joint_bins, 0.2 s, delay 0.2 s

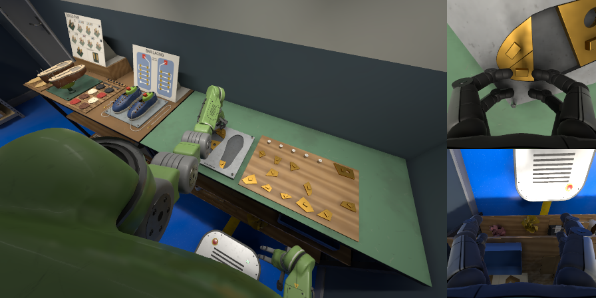R joints -5 -47 12 118 149 100 64, 189 -188 686, 0 0 -100, 0 100 0, 126, tips 18 -74 147, 18 74 147, -18 74 147, -18 -74 147. L joints 16 48 4 46 140 116 100, 651 365 841, 3 3 -100, -90 43 -1, 27, tips 18 22 131, 18 -21 130, -18 -20 130, -18 19 130. Torso joints 698. Base. Head 27 54. Camera 97 34 1535, 52 26 -81, 46 -89 0

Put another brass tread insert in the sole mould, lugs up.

128 128 128 128 128 128 128 255 128 128 128 128 128 128 128 128 128 128 128 128 121 108 145 148 110 156 117 55 128 127 127 128 128 128 128 128 128 128 128 128 128 128 128 128 128 128
